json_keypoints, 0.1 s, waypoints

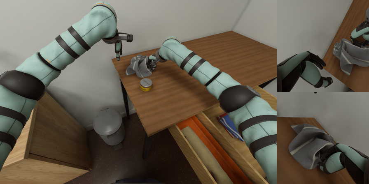R 715 -76 130, 1 1 -100, 90 43 2, 0, tips 14 36 102, 18 48 104, 3 49 104. L 678 93 242, 0 1 -100, -100 0 0, 35, tips 12 -16 104, 18 -63 105, 3 -63 105. Base. Head 0 36. Camera 214 1 530, 64 0 -77, 0 -100 0
{"right": {"points": [713.6, -77.1, 249.9, 706.2, -80.1, 129.7, 724.3, -71.5, 130.1], "thumb": [13.8, 36.0, 101.7], "index": [17.9, 48.1, 103.6], "middle": [3.1, 48.8, 103.7]}, "left": {"points": [678.0, 92.4, 362.2, 650.7, 93.0, 242.1, 705.6, 93.2, 242.2], "thumb": [12.3, -15.5, 104.2], "index": [17.8, -62.9, 105.4], "middle": [3.2, -63.0, 105.3]}, "base": [0.0, 0.0, 0.000], "head": [0.001, 0.621]}

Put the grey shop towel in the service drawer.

{"right": {"points": [713.6, -77.5, 245.8, 705.6, -80.8, 125.7, 723.7, -72.3, 126.0], "thumb": [13.6, 40.3, 100.1], "index": [17.7, 44.2, 102.5], "middle": [3.2, 47.0, 102.9]}, "left": {"points": [697.0, 63.5, 311.5, 672.4, 64.2, 191.5, 721.9, 64.3, 191.6], "thumb": [12.8, -18.5, 104.2], "index": [17.7, -61.4, 105.4], "middle": [3.2, -61.1, 105.3]}, "base": [0.9, 0.4, 0.000], "head": [-0.004, 0.622]}
